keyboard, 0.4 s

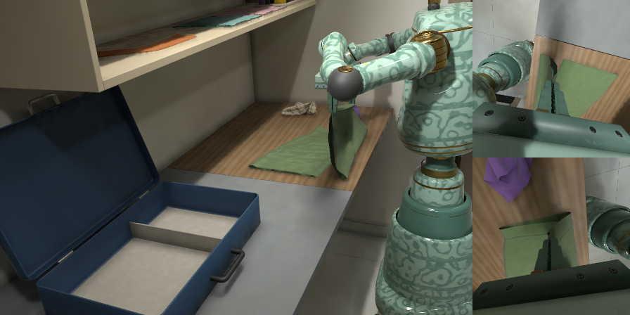R 446 600 1903, 1 100 -1, 90 -1 -43, 3. L 288 487 1495, 0 100 0, -91 0 42, 3. Base. Camera 748, -3 39 92, 100 9 0

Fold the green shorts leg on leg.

R> x3 L> z3 B 47 0 0.0
